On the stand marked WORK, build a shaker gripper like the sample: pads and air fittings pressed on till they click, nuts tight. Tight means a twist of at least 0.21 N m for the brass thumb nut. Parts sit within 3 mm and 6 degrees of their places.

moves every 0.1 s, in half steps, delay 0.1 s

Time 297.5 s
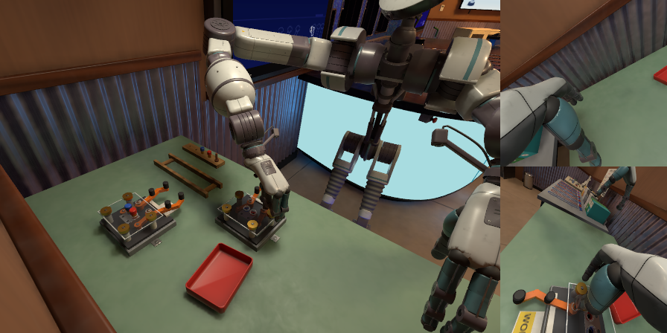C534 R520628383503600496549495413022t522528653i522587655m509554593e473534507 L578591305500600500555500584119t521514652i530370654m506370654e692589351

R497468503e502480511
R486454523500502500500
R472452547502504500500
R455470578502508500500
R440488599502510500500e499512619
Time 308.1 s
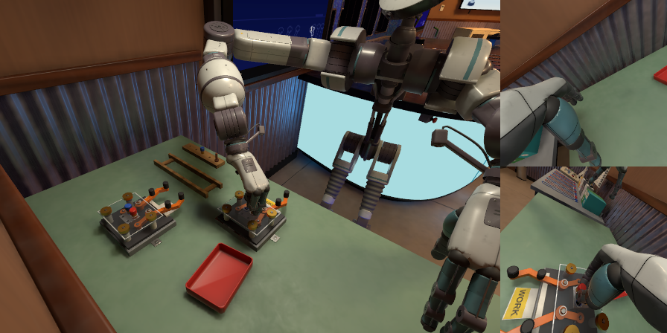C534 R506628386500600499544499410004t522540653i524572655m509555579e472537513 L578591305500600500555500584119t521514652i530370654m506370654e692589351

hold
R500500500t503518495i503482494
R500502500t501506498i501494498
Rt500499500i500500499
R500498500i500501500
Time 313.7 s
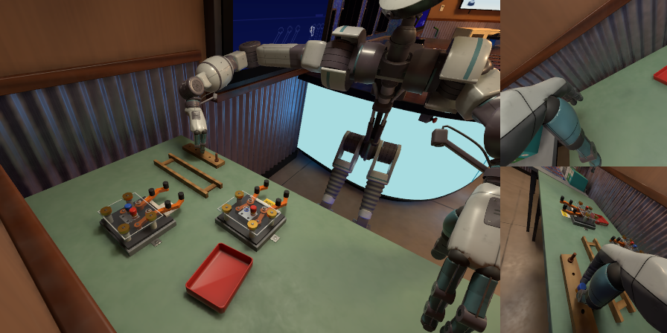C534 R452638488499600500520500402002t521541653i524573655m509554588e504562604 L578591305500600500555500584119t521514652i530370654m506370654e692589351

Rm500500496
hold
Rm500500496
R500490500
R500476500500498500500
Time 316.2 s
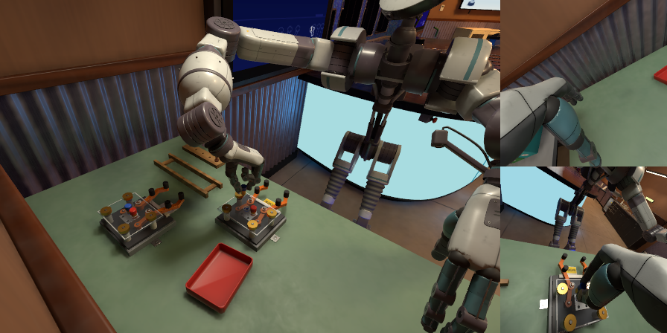C534 R502618392500600500592500538003t521541653i524573655m509555579e479533481 L578591305500600500555500584119t521514652i530370654m506370654e692588351

R501528496498488500500
R499516504t504517495i503484495
Rt502510497i501490497
R500500500
hold
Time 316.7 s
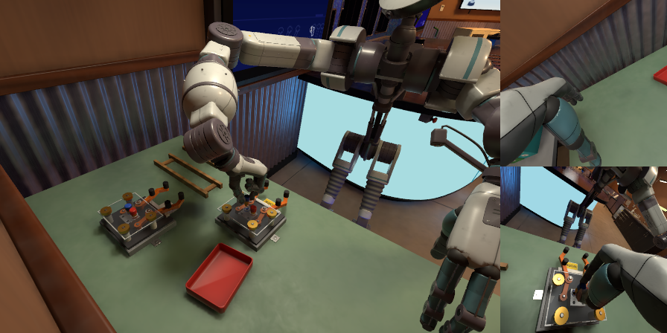C534 R502622391500600499589501545004t522541653i524574655m509556578e480535479 L578591305500600500555500584119t521514652i530370654m506370654e692588351

hold
hold
R498502500500500498500
R499504498501500496500
R500506498
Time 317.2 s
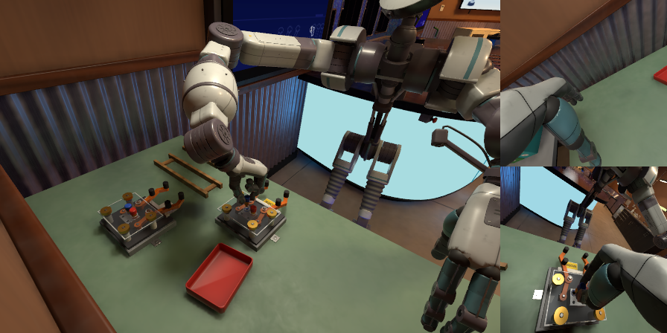C534 R502623390501600499589500545004t522540653i524574655m509556578e480536479 L578591305500600500555500584119t521514652i530370654m506370654e692588351

R500506500
R500506500
R500506500
R500508500
R500508500
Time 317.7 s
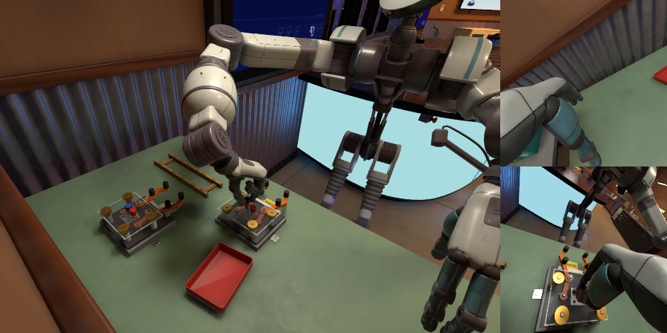C534 R502624390501600500589499545004t522540653i524574655m509556578e480537478 L578591305500600500555500584119t521514652i530370654m506370654e692588351

R500510500
R500510500
R500514500
R500514500e501502496
R500512502t502512497i502488496e500500498
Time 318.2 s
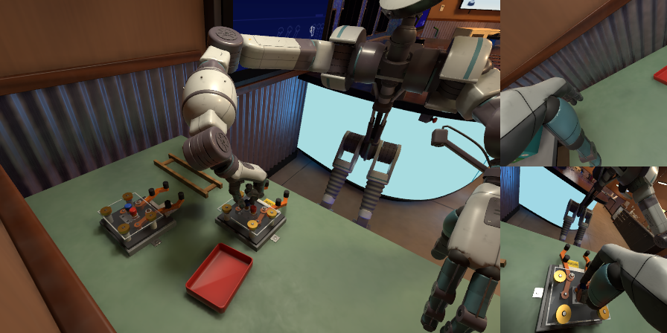C534 R502627390501600500589499545004t522540653i524574655m509556578e480538478 L578591305500600500555500584119t521514652i530370654m506370654e692589351

R500506500
R500504500t502513497i502487496
R500506500t502514496i502486496
Rt502517495i502484495
Rt502519494i503482493
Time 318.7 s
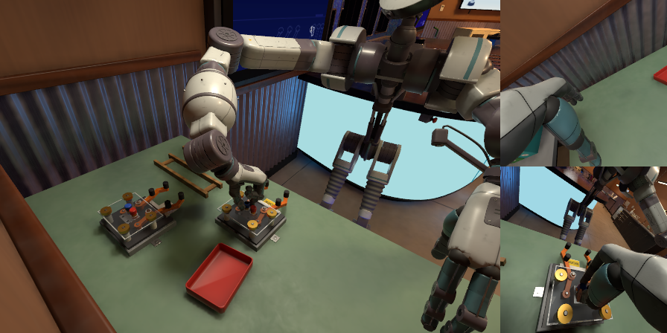C534 R502629390501600500589499545004t522540653i524574655m509556578e480538478 L578591305500600500555500584119t521514652i530370654m506370654e692589351

R500502500t503521493i504479492
R500498500t503523492i504477491
R498494500
R500492500
hold
hold
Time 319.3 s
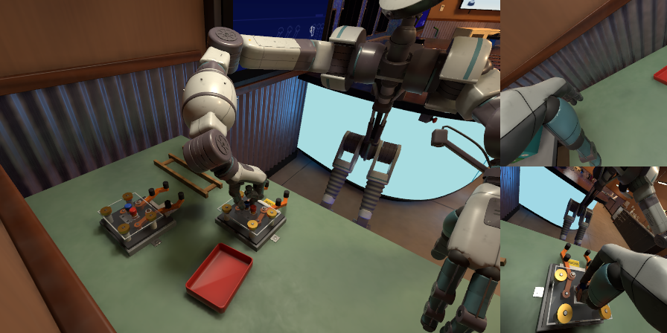C534 R502628390501600500589499545003t522541653i524573655m509556578e480538478 L578591305500600500555500584119t521514652i530370654m506370654e692589351

R500486500t503526491i504475490
R500476500t504528490i505473489
R500470500
R500478502t503522493i504478492e501482502
R500488500t502515496i502485495m500500499e500490498
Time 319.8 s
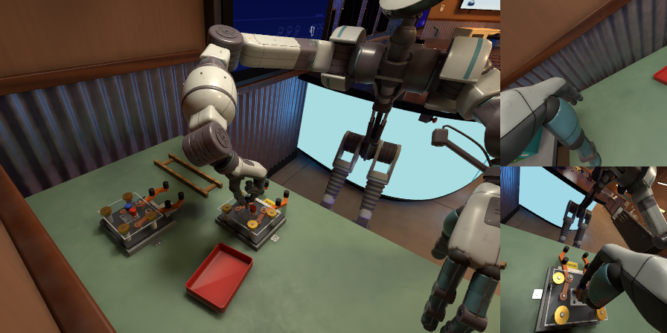C534 R502623390501600500589499545003t522541653i524573655m509556578e480537479 L578591305500600500555500584119t521514652i530370654m506370654e692588351

Rt502512497i502487496e500498500
hold
Rt502513496m500500501
R500500502
hold
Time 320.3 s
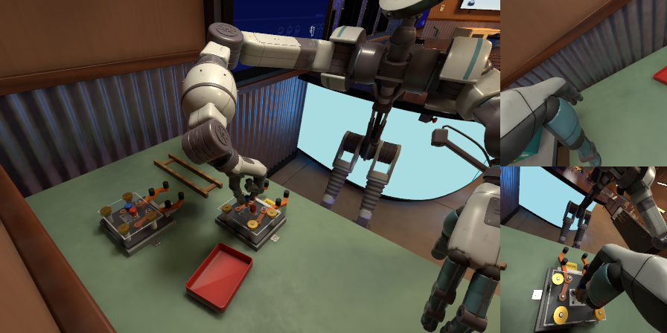C534 R502622390501600500589499545004t522541653i524574655m509556578e480535479 L578591305500600500555500584119t521514652i530370654m506370654e692589351

hold
hold
R500506500
R500508500
R500508500
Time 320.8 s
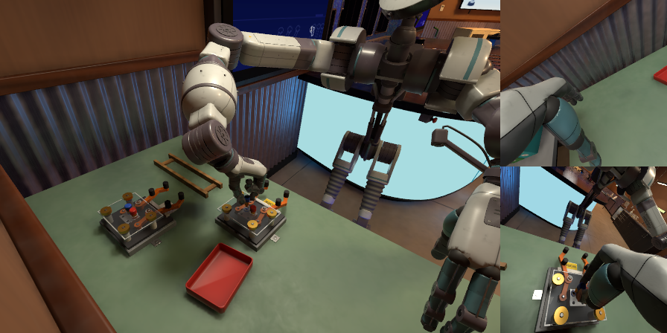C534 R502623390501600500589499545004t522541653i524574655m509556578e480536479 L578591305500600500555500584119t521514652i530370654m506370654e692589351

R500506498
R500506500
R500508500
R500508500
R500508500
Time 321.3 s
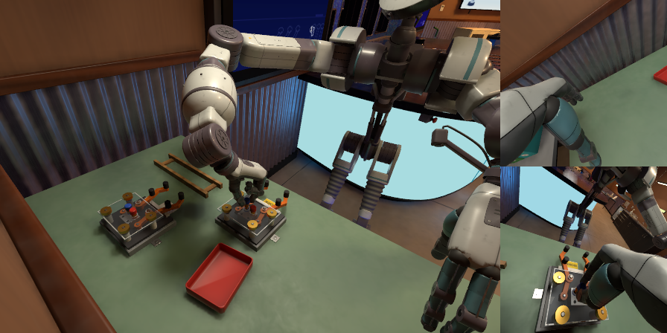C534 R502625390501600500589499545004t522541653i524574655m509556578e480537478 L578591305500600500555500584119t521514652i530370654m506370654e692589351

R500508500
R500510500
R500514500
R500516500e501504496
R500512500e501502496
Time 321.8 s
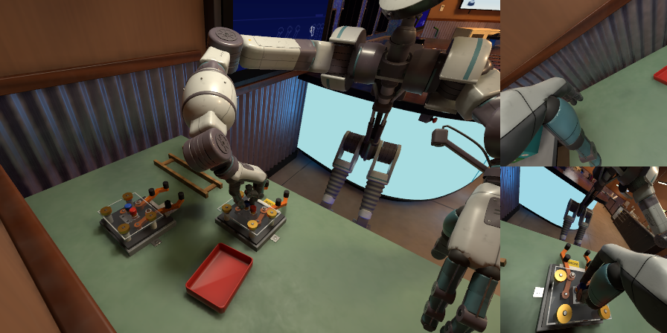C534 R502628390501600500589499545004t522541653i524574655m509556578e480539478 L578591305500600500555500584119t521514652i530370654m506370654e692589351

R500508500
R500508500t502516495i502484494
R500510500t503519494i503481493
Rt503521493i504479492
Rt503524492i504476491
R500504500t504527490i505474489
R500500502t504528489i505473488
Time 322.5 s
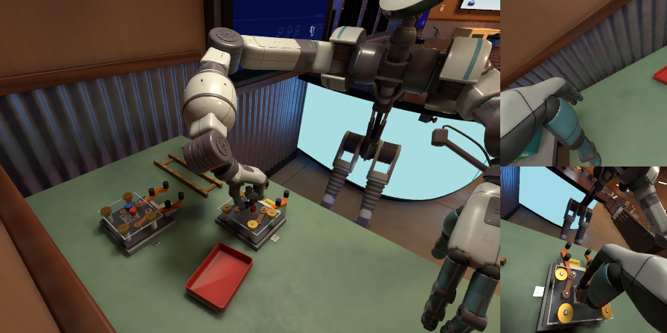C534 R502629390501600500589499545003t522541653i524573655m509556578e480539478 L578591306500600500555500584119t521514652i530370654m506370654e692589351

R500496502i503472488
R500494502
R500494502
hold
hold
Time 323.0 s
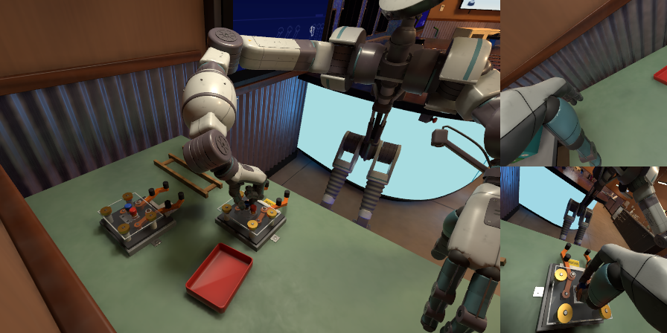C534 R502628390501600500589499545003t522542653i527573655m509556578e480539478 L578591305500600500555500584119t521514652i530370654m506370654e692589351

hold
R500488500t505531488i503469486
R500478500i503468485e501484504
R500470500i504468485e501480504
R500476502t506529489i504470487e501484506
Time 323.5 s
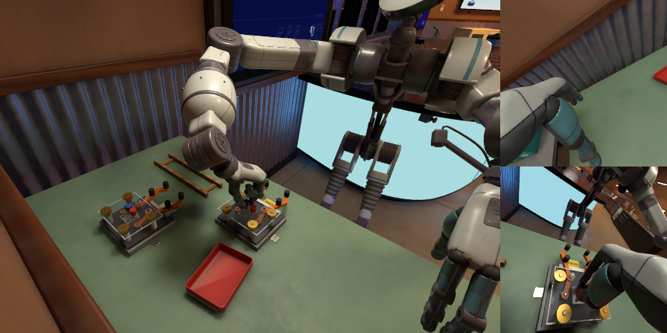C534 R502625390501600499589499545002t522542653i526573655m509556578e480536478 L578591305500600500555500584119t521514652i530370654m506370654e692589351

R500488500t505522492i503477491m500500499
Rt504516495i502484494m500500498
Rt503514496i502485495m500500499
hold
Rm500500501
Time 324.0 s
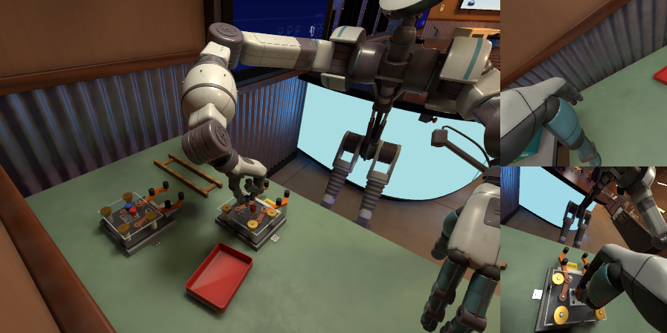C534 R502623390501600500589499545003t523541653i524574655m509556577e480535479 L578591305500600500555500584119t521514652i530370654m506370654e692589351

hold
hold
hold
R500504500500500498500
R500506500502500499500
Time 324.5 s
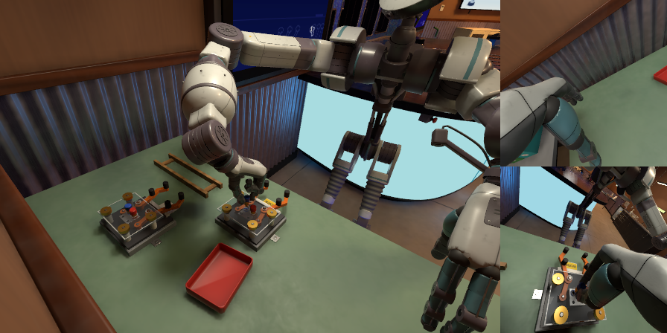C534 R502623390502600500589499545004t523541653i524574655m509556578e480536478 L578591305500600500555500584119t521514652i530370654m506370654e692589351

R500508500
R500506500
R500506500
R500506500
R500508500
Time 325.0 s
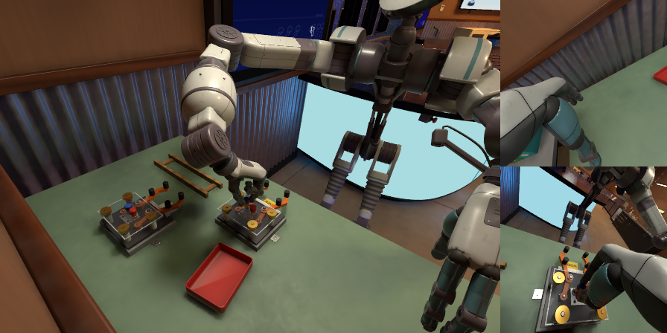C534 R502625390502600501589498545004t523541653i524574655m509556578e480537478 L578591305500600500555500584119t521514652i530370654m506370654e692589351

R500508500
R500508500
R500510500
R500514500
R500518500
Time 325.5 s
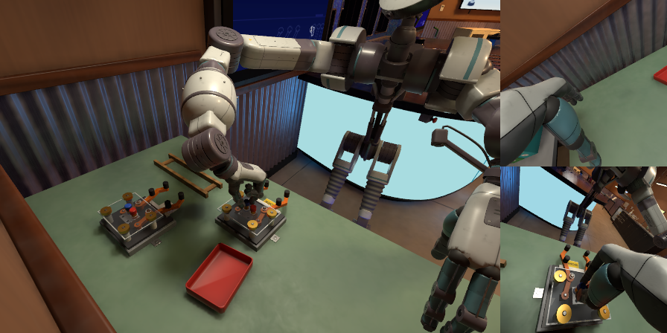C534 R502628390502600501589498545004t523541653i524574655m509556578e480539477 L578591305500600500555500584119t521514652i530370654m506370654e692589351

R500516500
R500510500
R500510500t502518495i503482494m500500501
R500512500t502521493i504479492e501500494
Rt502525491i504476490
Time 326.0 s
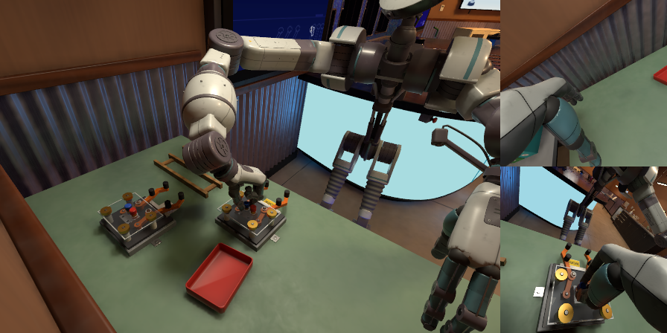C534 R502629390502600501589498545003t523541653i524573655m509556578e480539477 L578591306500600500555500584119t521514652i530370654m506370654e692589351

Rt503528490i505473489
R500504500t503531488i506470487
R500498500t503532487i506469486
R500496500
R500494500t503530489i505471488
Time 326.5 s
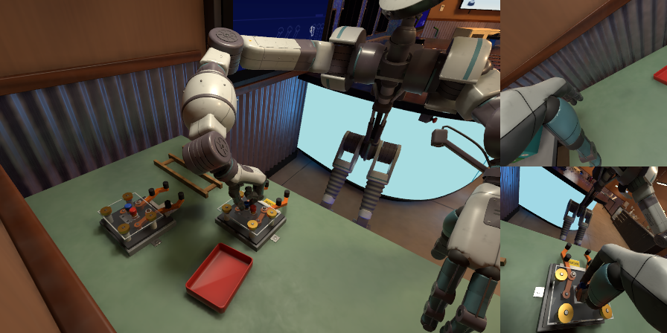C534 R502629390502600501589498545003t522541653i524573655m509556579e480539477 L578591305500600500555500584119t521514652i530370654m506370654e692589351

Rt502523492i504477491m500500499
Rt502521493i503479492
Rt503524492i503475490
Rt503527490i505472488
Rt504530488i505469486
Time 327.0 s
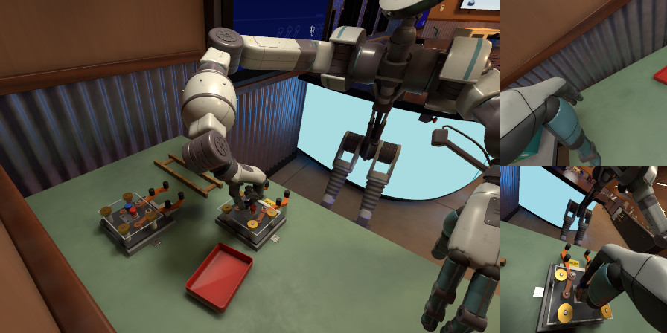C534 R502628390502600501589498545003t522541653i525574655m509556578e480539477 L578591305500600500555500584119t521514652i530370654m506370654e692589351

R500496500t504532487i506468485m500500501
R500488500i506468485
R500478500
R502472500
R501478502t503525491i504473489m500500499e501482502
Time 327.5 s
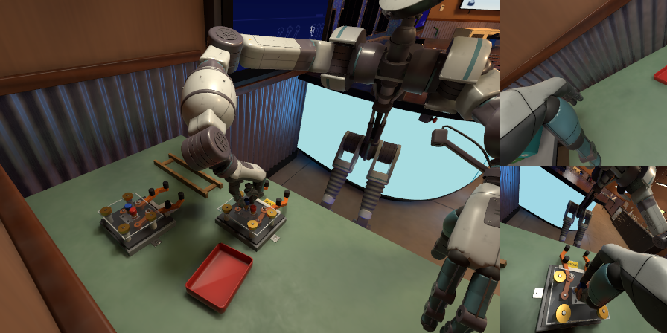C534 R502624390502600500589498545002t522542653i525573655m509556579e480537478 L578591305500600500555500584119t521514652i530370654m506370654e692589351

R500486500t503519494i503480493m500500498e502486500
Rt503514496i503485495
Rm499500500
Rm500500501
hold
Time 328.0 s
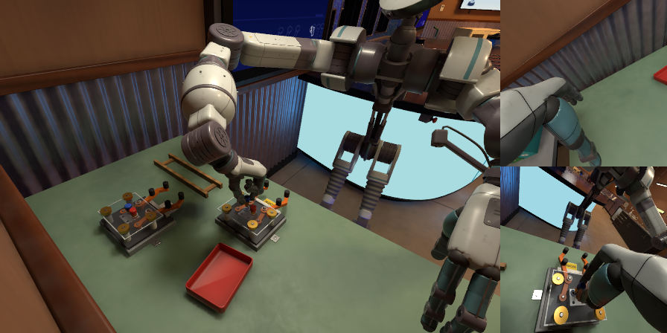C534 R502623390502600501589498545003t522541653i525574655m509556578e480536478 L578591305500600500555500584119t521514652i530370654m506370654e692589351

hold
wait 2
R500504500500500498500
R500506500503500497500
R498508500
R499506498500500500500
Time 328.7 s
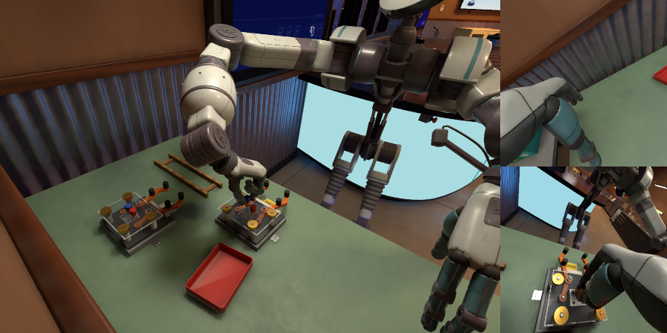C534 R502623390503600502589497545003t522541653i525574655m509556578e480536477 L578591305500600500555500584119t521514652i530370654m506370654e692589351

R500506500
R500506500
R500506500
R500508500
R500510500
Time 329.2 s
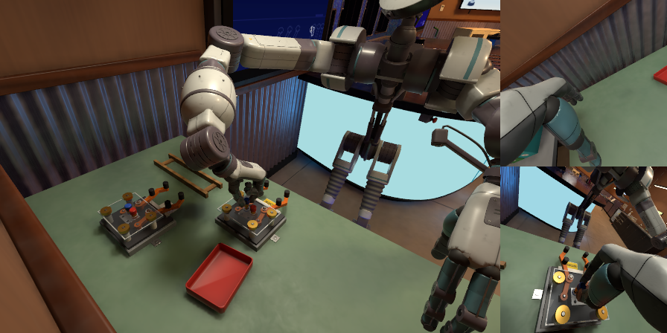C534 R502625390503600502589496545003t522541653i525574655m509556578e480538477 L578591305500600500555500584119t521514652i530370654m506370654e692589351

R500512500
R500514500
R500518500
R500516500
R500512500
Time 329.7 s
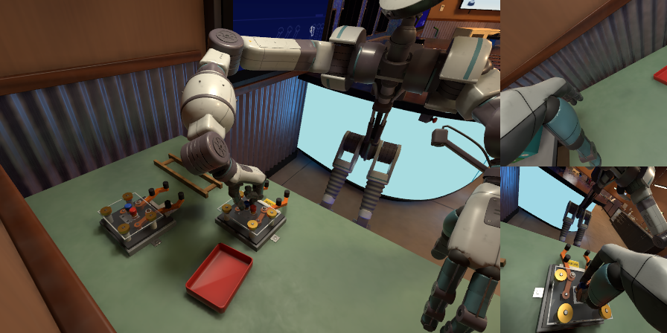C534 R502629390503600502589496545003t522541653i525574655m509556578e480540476 L578591305500600500555500584119t521514652i530370654m506370654e692588351

R500512500t503518494i502481493m500500501
R500514500t504521493i503478492e501500496
Rt504524491i504475490
Rt505527490i505473489
R500506500t504530488i504469486
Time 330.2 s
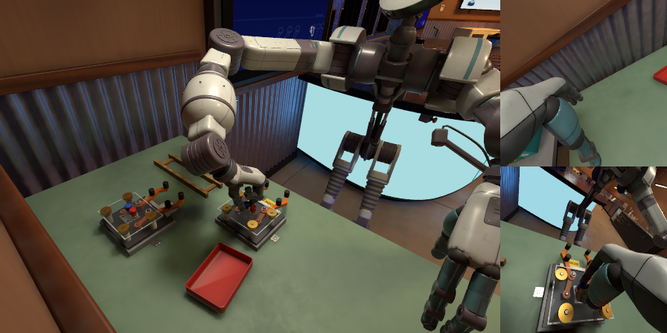C534 R502629390503600501589497545003t523542653i526573655m509556579e480539476 L578591306500600500555500584119t521514652i530370654m506370654e692589351

R500500502t503531487i501467484
R499496504
R500492502t506531488
Rt508532487i505468485
hold
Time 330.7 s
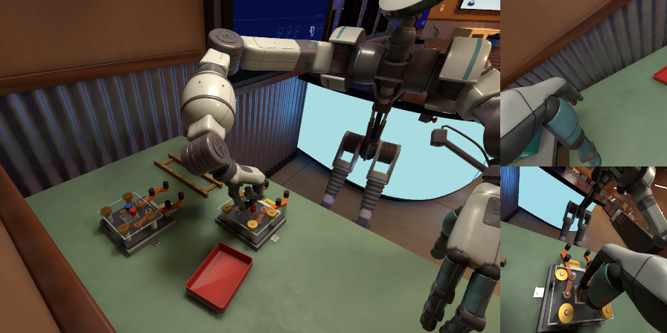C534 R502629390503600502589497545003t520541653i524573655m509556579e480539477 L578591306500600500555500584119t521514652i530370654m506370654e692589351

hold
hold
R500500500t506525491i503476490
Rt502508498i501491498
R502500500t500499500i501500500
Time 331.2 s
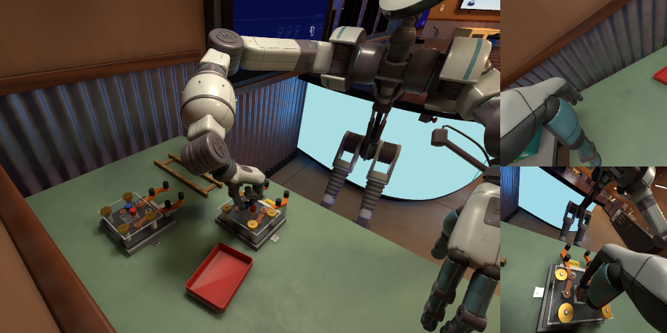C534 R502629390503600502589496545003t521541653i524573655m509556579e480539477 L578591305500600500555500584119t521514652i530370654m506370654e692589351

Ri501500500
R500488500i500500499
R498476500t501500500i500500499
R500468500t501498500i500502500e501480504
R500472502t500494500i499507500m500499504e501480502
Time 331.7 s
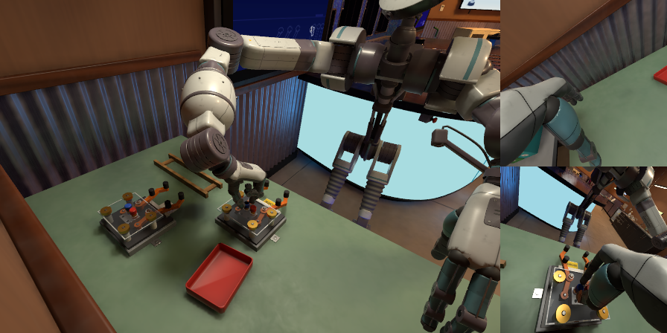C534 R502624390503600501589497545006t521539653i525576655m509556579e480537477 L578591305500600500555500584119t521514652i530370654m506370654e692589351

R500482500t500494500i498507500m500498508
Rm500498509
Rm499499508
Rm499500506
Ri500501500m500500501
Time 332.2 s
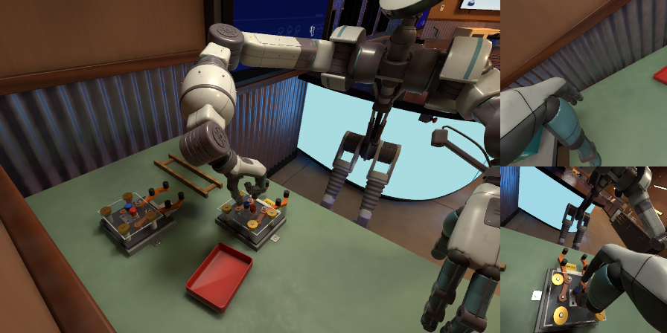C534 R502622390503600502589496545014t521533653i523583655m508554591e480536477 L578591305500600500555500584119t521514652i530370654m506370654e692589351

Rt500495502i500507502m500500505
Rt500481503i501520503m499505527
Rt500467501i505534501m498532553
Rt501463498i509536497m499559555
Rt501471496i507526496m502568533
